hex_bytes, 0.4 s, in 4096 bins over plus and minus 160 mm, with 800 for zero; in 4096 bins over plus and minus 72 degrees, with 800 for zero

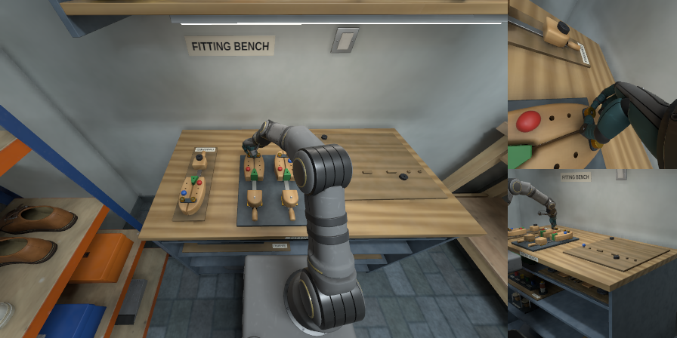R -19 565 565, 0 100 -1, -66 1 75, 6, tips 14 25 90, 15 51 91, 6 37 60. Base. Head 0 49. Camera 622, 0 76 65, 100 0 0

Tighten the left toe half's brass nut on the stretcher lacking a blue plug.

8037EE8007FC802C58FFF8008008008017F07FE8008017D7800800800800800
